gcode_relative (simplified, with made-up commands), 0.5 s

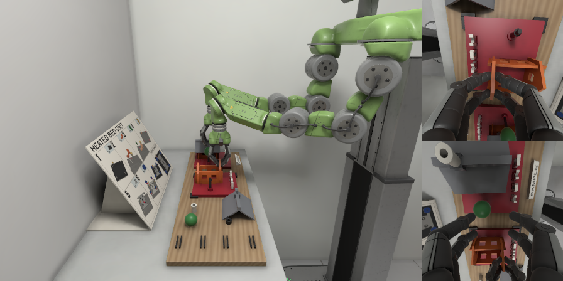R 557 -233 156, 0 0 -100, -100 3 0, 59, tips 18 -38 147, 18 37 147, -18 38 147, -18 -38 147. L 535 -73 117, -1 -1 -100, 100 -1 -1, 0, tips 18 9 146, 18 -8 146, -18 -9 146, -18 7 146. Base. Camera 596 977 582, -2 -94 -33, -100 2 -1

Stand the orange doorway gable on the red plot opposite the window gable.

T1 G91 G1 X0.0 Y0.0 Z0.0 A0.0 B0.0 C0.0 S59.5
T2 G91 G1 X0.3 Y-0.1 Z-12.4 A0.0 B0.0 C0.0 S0.0
